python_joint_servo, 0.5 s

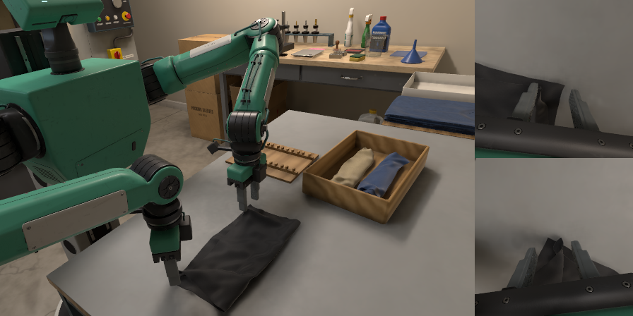R joints 97 46 -101 121 -89 83 -143, 484 -180 36, 0 -1 -100, -61 79 -1, 50. L joints 111 27 -118 111 102 -67 71, 516 85 31, 0 0 -100, 10 99 0, 46. Torso joints 501. Base. Camera 830 -488 514, -45 76 -48, 87 48 -6
right.servo_j([1.700, 0.805, -1.764, 2.108, -1.552, 1.449, -2.502])
right.gripper.move(0.050)
left.servo_j([1.937, 0.467, -2.064, 1.930, 1.783, -1.163, 1.235])
left.gripper.move(0.046)
torso.move(0.501)
base.move(0.000, 0.000, 0.000)

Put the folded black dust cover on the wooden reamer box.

right.servo_j([1.772, 0.830, -1.719, 2.110, -1.460, 1.511, -2.284])
right.gripper.move(0.047)
left.servo_j([1.996, 0.485, -2.003, 1.927, 1.859, -1.240, 1.208])
